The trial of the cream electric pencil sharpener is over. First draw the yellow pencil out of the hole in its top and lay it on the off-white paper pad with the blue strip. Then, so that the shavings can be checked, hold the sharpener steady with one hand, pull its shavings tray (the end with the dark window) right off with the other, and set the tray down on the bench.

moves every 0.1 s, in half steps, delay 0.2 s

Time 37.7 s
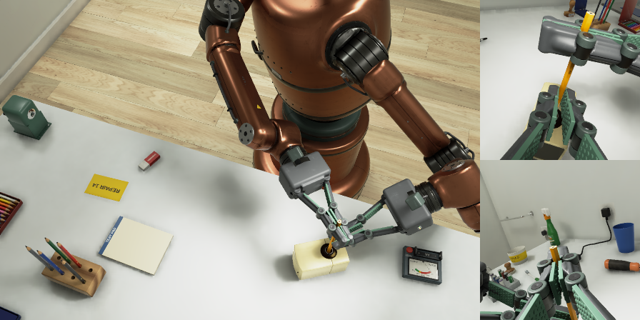C556 R546700338541500409409500459000e485682477 L548717344413543474472500596007e637752413

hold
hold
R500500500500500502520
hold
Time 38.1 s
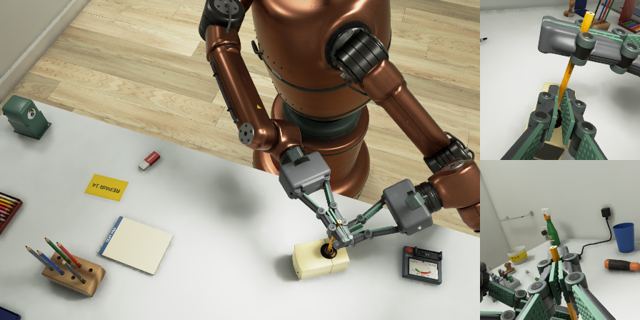C556 R546700338541500409409500459000e485682477 L548718344413543474472500596006e637752413

hold
L500500502
hold
hold
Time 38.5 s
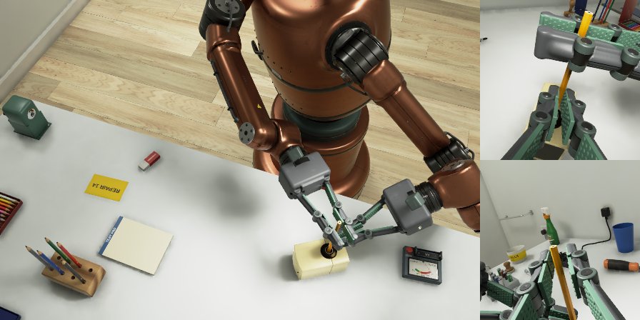C556 R546700338541500409409500459026e486682477 L548718344413543474472500596006e637752413

R497500508
R491500521
R482500539
R472500562
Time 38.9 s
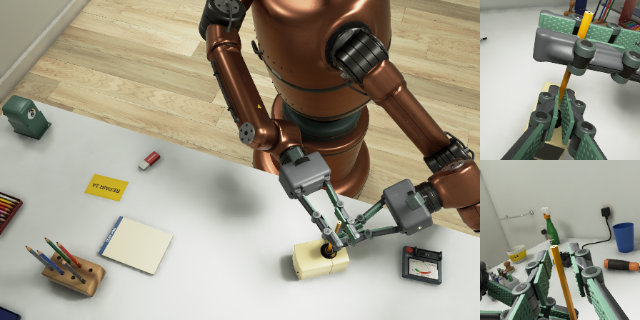C556 R546700339541500409409500459026e484683477 L548718344413543474472500596006e637752413

R467500580502498500500
R458500591502498502500
R448498593508498505500 L500496502
R436502594519500509500 L500490502
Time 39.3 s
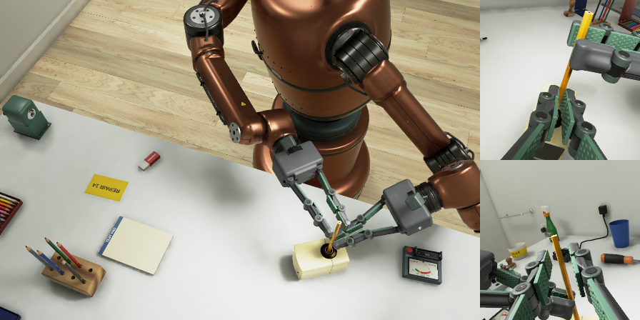C556 R541701349541501409409500459026e469700484 L548718344413543474472500596006e637752413

R420506593527502512500 L500482502
R406514592531502514500 L500470502e499486482
R395518589533502516500 L500460500
R389520585533500514500 L500452500
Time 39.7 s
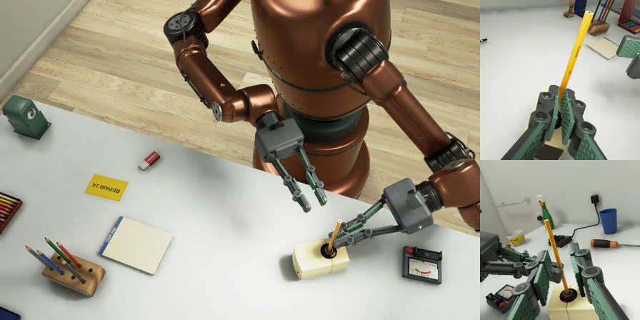C556 R529701363540514409408500460026e455705495 L548716344413543474472500596006e637750412

R389520581533500514500 L498452500
R387520581533500514500 L500458502
R398518573529502512500 L500468502
R416514561525502510500
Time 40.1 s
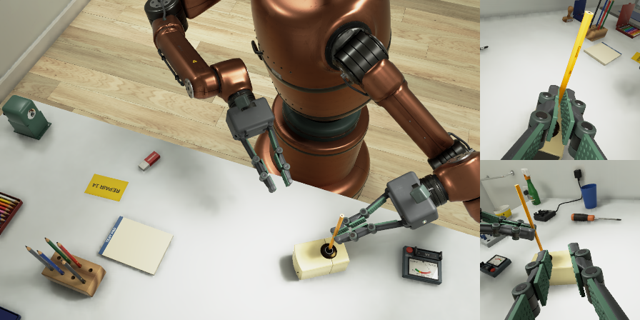C556 R512704376537532413408499460026e443698507 L548708344413543474472500596006e637746407

R445510544516500507500
R469506524
R487504511506500502500
hold
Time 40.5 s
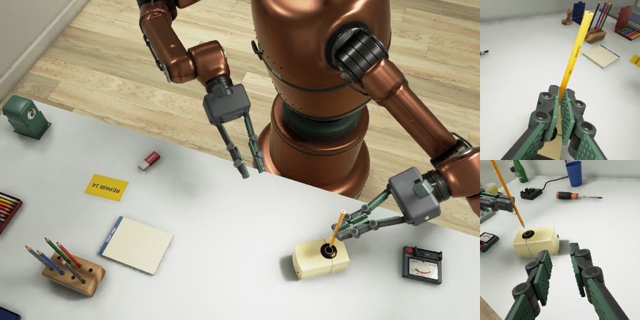C556 R501706384535542417408499461026e438695514 L548706344414543474472500596006e638745406

hold
hold
hold
hold
